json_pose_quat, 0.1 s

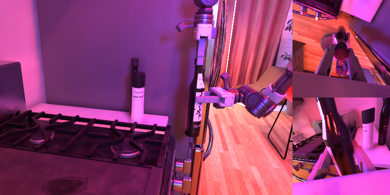R 542 -42 158, 94 35 0, 35 -94 0, 54. L 533 -45 281, 0 0 -100, 8 -100 0, 32. Camera 574 792 405, 17 -94 -30, -98 -18 4
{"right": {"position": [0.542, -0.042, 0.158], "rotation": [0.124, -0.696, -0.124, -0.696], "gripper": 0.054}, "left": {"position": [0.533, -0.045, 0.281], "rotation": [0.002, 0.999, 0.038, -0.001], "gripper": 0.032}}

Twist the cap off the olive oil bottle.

{"right": {"position": [0.542, -0.043, 0.159], "rotation": [0.125, -0.695, -0.124, -0.697], "gripper": 0.042}, "left": {"position": [0.533, -0.046, 0.284], "rotation": [0.001, 0.997, 0.071, -0.002], "gripper": 0.021}}
